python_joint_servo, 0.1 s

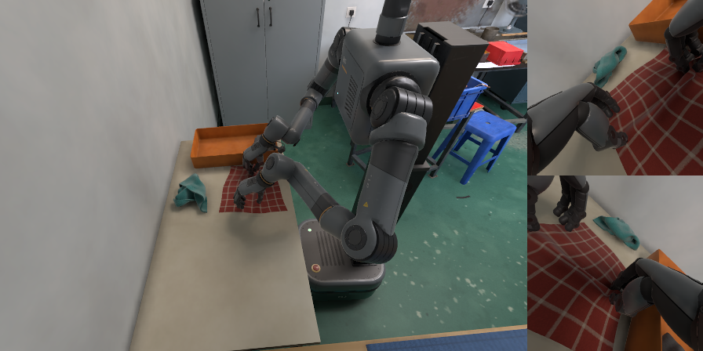R joints 8 39 -59 118 -6 -67 62, 436 -67 16, 1 1 -100, 98 17 1, 0, tips 17 46 120, 24 58 125, 6 56 125, -13 50 121. L joints 18 53 -65 123 1 -67 75, 446 111 36, 0 1 -100, -100 10 0, 40, tips 17 -18 124, 26 -75 125, 6 -76 124, -15 -76 121. Torso joints 712. Base. Camera 376 719 780, 2 -70 -71, -100 2 -4
right.servo_j([0.147, 0.677, -1.029, 2.057, -0.113, -1.165, 1.090])
right.gripper.move(0.000)
right.move_thumb(0.017, 0.046, 0.120)
right.move_index(0.024, 0.058, 0.125)
right.move_middle(0.006, 0.056, 0.125)
right.move_ring(-0.013, 0.050, 0.121)
left.servo_j([0.316, 0.925, -1.140, 2.153, 0.009, -1.173, 1.312])
left.gripper.move(0.040)
left.move_thumb(0.017, -0.018, 0.124)
left.move_index(0.026, -0.075, 0.125)
left.move_middle(0.006, -0.076, 0.124)
left.move_ring(-0.015, -0.076, 0.121)
torso.move(0.712)
base.move(0.000, 0.000, 0.000)

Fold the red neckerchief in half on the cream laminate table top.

right.servo_j([0.147, 0.677, -1.029, 2.055, -0.112, -1.164, 1.090])
right.move_thumb(0.021, 0.068, 0.109)
right.move_index(0.023, 0.037, 0.116)
right.move_middle(0.006, 0.045, 0.120)
left.servo_j([0.305, 0.918, -1.145, 2.131, -0.011, -1.152, 1.319])
left.gripper.move(0.041)
left.move_thumb(0.017, -0.017, 0.124)
left.move_index(0.026, -0.076, 0.125)
left.move_middle(0.006, -0.076, 0.125)
left.move_ring(-0.015, -0.077, 0.121)
